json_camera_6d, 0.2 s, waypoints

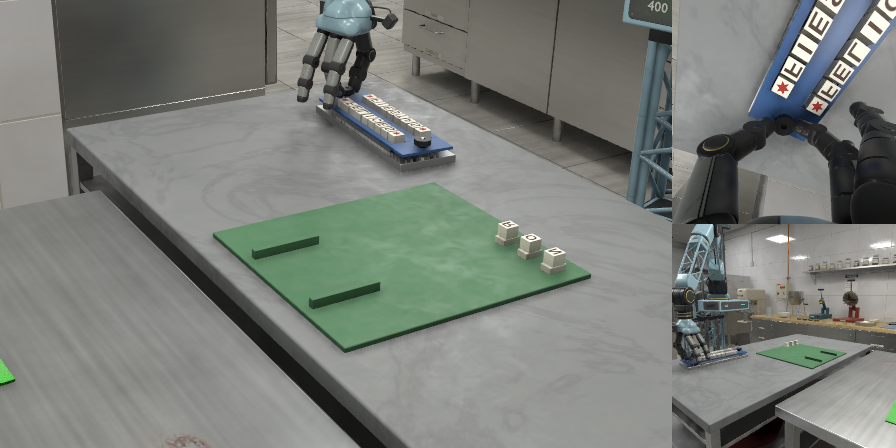R 21 -267 2093, -3 90 43, -61 32 -72, 22, tips 0 -24 175, 30 94 176, 0 22 177, -30 95 176. Camera 702, 2 -91 -42
{"arm": {"position": [0.021, -0.267, 2.093], "rotation": [0.793, 0.278, -0.543, -0.609, 0.323, -0.724], "gripper": 0.022, "thumb": [0.000, -0.024, 0.175], "index": [0.030, 0.094, 0.176], "middle": [0.000, 0.022, 0.177], "ring": [-0.030, 0.095, 0.176]}}

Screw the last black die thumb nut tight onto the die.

{"arm": {"position": [0.020, -0.266, 2.093], "rotation": [0.436, 0.391, -0.811, -0.900, 0.174, -0.400], "gripper": 0.007, "thumb": [0.000, -0.010, 0.170], "index": [0.030, 0.095, 0.176], "middle": [0.000, 0.001, 0.169], "ring": [-0.030, 0.095, 0.176]}}
